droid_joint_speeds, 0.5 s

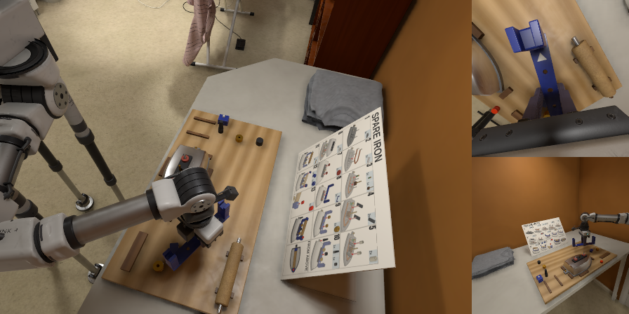R joints 74 90 -86 112 -89 94 -25, 681 -142 84, 0 -1 -100, 89 -45 1, 30. Torso joints 598. Base. Camera 786 -374 752, -10 59 -80, 96 27 7

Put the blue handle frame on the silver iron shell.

[-0.01, 0.07, 0.12, 0.25, 0.14, 0.05, 1.56, 0.83, 0.000, 0.000, 0.000, 0.000]
